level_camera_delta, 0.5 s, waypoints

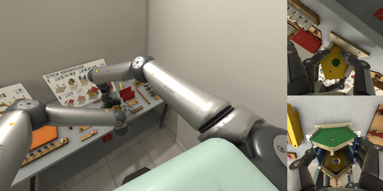R -235 614 449, 0 100 1, 73 -1 69, 89, tips 0 -55 145, 23 50 147, 0 52 146, -23 51 147. L -164 635 395, -23 62 75, -63 50 -60, 23, tips 0 21 145, 23 -101 131, 0 -19 146, -23 -102 130. Base. Camera 682, 0 74 67, 100 0 0

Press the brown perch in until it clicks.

R502502497499500500485t500534497i500487500m500465496r500487500 L492509483501500501501t500501500i500497498m500499500r500501501 B500500500
